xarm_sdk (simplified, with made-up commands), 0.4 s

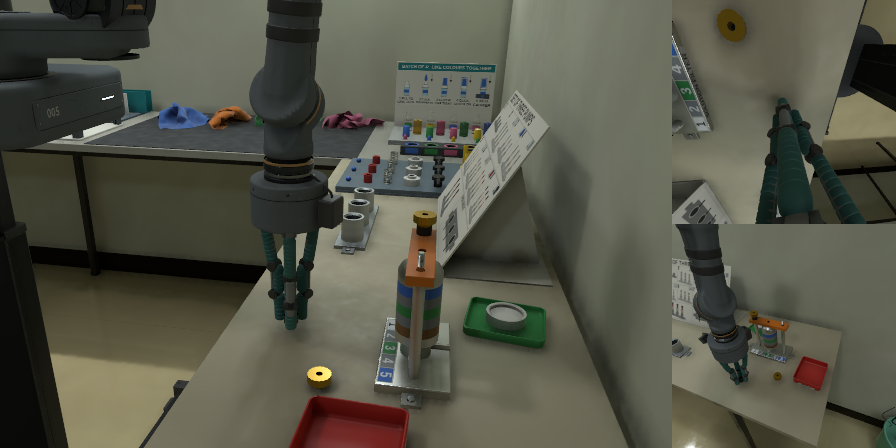R 475 -20 29, -1 0 -100, -72 -70 0, 19. Base. Camera 658 -694 429, -17 92 -36, 98 18 1
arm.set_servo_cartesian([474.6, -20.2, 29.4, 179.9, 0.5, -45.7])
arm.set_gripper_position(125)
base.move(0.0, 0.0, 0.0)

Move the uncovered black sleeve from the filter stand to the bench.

arm.set_servo_cartesian([469.9, -17.4, 14.8, 179.9, 0.3, -49.7])
arm.set_gripper_position(82)
base.move(0.0, -0.2, 0.0)
